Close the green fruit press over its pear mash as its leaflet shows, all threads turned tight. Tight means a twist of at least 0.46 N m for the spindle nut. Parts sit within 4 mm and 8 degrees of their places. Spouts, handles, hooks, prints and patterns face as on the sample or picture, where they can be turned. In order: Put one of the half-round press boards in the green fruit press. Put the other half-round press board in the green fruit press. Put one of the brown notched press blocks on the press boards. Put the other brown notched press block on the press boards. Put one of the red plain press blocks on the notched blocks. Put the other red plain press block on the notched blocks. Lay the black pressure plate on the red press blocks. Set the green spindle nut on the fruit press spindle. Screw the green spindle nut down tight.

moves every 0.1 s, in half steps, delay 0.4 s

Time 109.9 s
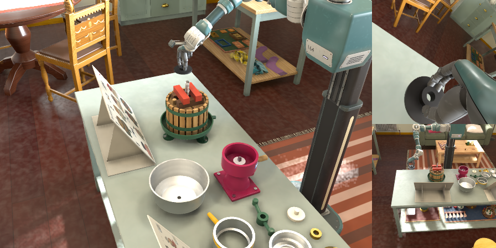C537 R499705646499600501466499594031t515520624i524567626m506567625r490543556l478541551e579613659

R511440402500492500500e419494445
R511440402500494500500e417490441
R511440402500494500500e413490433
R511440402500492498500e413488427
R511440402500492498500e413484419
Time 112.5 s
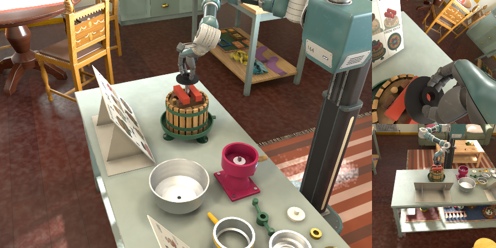C537 R504672564500600500446501584031t515520624i524567626m506567625r490543556l478541551e543605624

R506510500
R506510500
R506510498
R506510498t504530491i497482494
R506510498
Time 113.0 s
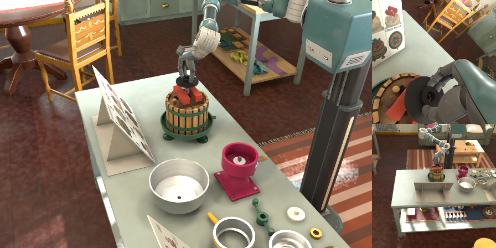C537 R504675564500600499446501584031t515520624i524567626m506567625r490543556l478541551e543607624

R506510498
R504510498
R504510498
R506510498
R506512498
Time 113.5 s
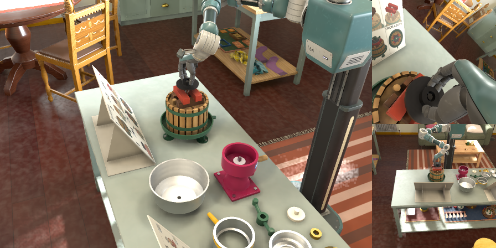C537 R504678564500600499446501584031t515520624i523567626m506566625r490543556l478541551e543608623

R506512498
R506512498
R506510498
R506510498
R506510496
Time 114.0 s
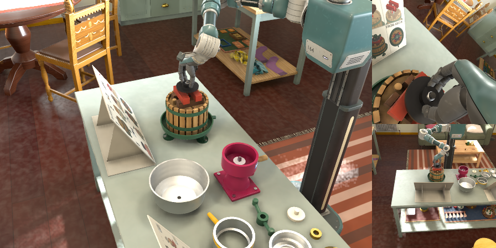C537 R504681564500600499447501584031t515520624i523567626m506567625r490543556l478541551e543609623

R506512496
R506510498
R504508498
hold
R506496500
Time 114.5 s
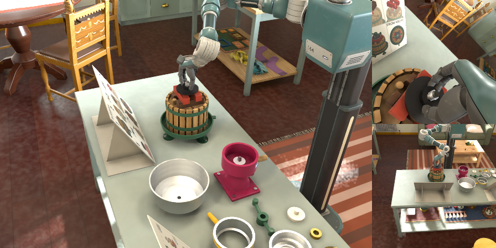C537 R504684564500600499447501585031t515521624i523568626m506567625r490543556l478541551e542610622

R506496498t502529492m500488496
hold
hold
hold
hold
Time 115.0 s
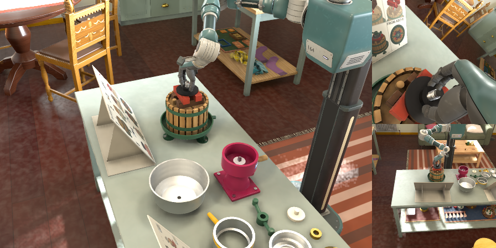C537 R504685564500600499446501584031t515521624i523567626m506567625r490543556l478541551e542611622

Rt503528492m500488495
R506500498t501514497i499491498m500494498
Rt500499500i500501500m500500501
Rm500501500
Rt500498500i500501500m500501500
R504502498t500498500i500501500m500502499
Rt500497500i500502500m500503500
Rt500496500i500507499m500508499r500498503l501498502
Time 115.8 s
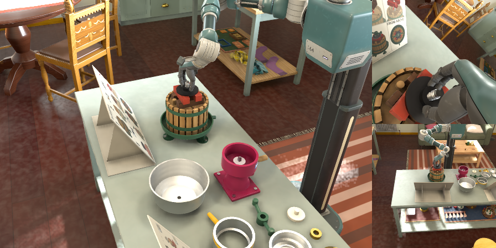C537 R504685564500600499447501584032t514520624i523568626m506568626r490543556l478541551e542611622

Rt501499500r500498506l500498505
Ri500504500m500503500r500498506l500499504
Rt501501500r500500503l500501504
R506494500i500499500r500500502l501500504
R506482500t500501500r500500502l501499504
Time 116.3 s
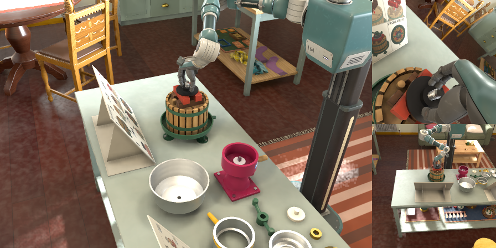C537 R504685563500600499446501584042t514516625i523573626m506573626r490542557l478541551e542611622

R504466500r500500502
R504452498r500500502
R514442480500494500500t500496500i500504500m501504500r500500502
R529440452500484500500
R543456427500472500500e469474422
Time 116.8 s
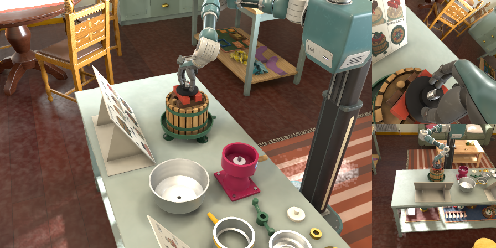C537 R504683564500600499446501584045t515517625i523576625m506577626r490540563l479539558e542610622

R553482409502466498500e465472408
R557506403502464500500e465486398
R557522401500464500500
R557530403500464500500
R559532403498462498500
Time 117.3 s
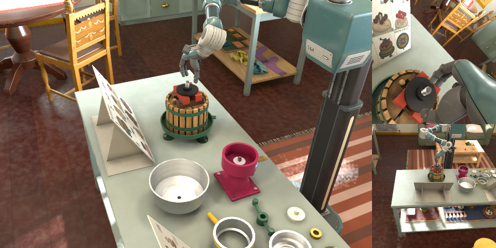C537 R508670556500600499438501579051t515514625i523580625m507580626r490540566l479539560e541604619

R559532403498462498500
R557530403500464500500
R557530403500464500500
R557532403500464500500
R557532403500464500500
